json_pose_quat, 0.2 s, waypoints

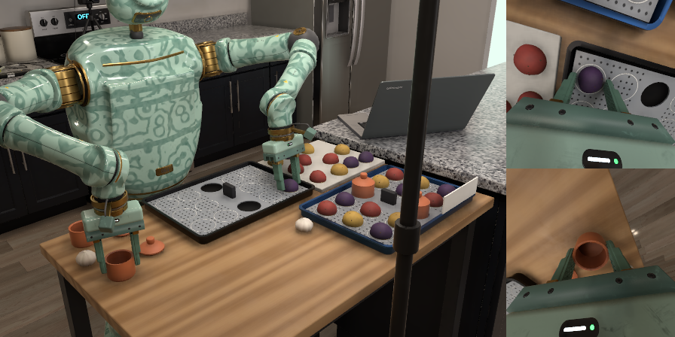R 539 -344 31, 0 0 -100, -30 -95 0, 56. L 511 166 35, 18 0 -98, 4 -100 0, 51. Base. Camera 1386 -701 596, -70 60 -39, 66 75 -3
{"right": {"position": [0.539, -0.344, 0.031], "rotation": [0.001, -0.988, 0.153, -0.002], "gripper": 0.056}, "left": {"position": [0.511, 0.166, 0.035], "rotation": [0.000, -0.996, -0.020, -0.091], "gripper": 0.051}, "base": [0.000, 0.000, 0.000]}

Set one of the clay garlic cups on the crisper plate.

{"right": {"position": [0.538, -0.334, 0.050], "gripper": 0.052}, "left": {"position": [0.511, 0.168, 0.053], "gripper": 0.056}}
